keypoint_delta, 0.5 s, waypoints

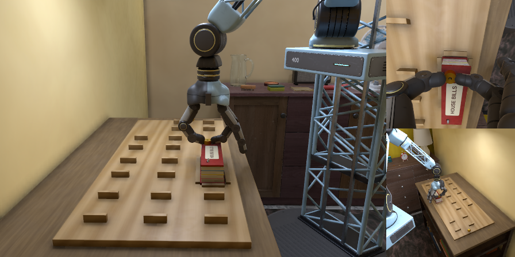R 41 297 862, 0 100 1, 100 0 -4, 14, tips 0 -21 157, 30 95 176, 0 17 160, -30 95 176. Base. Camera 367, 0 28 96, 100 0 0

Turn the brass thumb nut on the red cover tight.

R499499500496500500504500499t500498500i500500500m500501500r500500500 B500500500
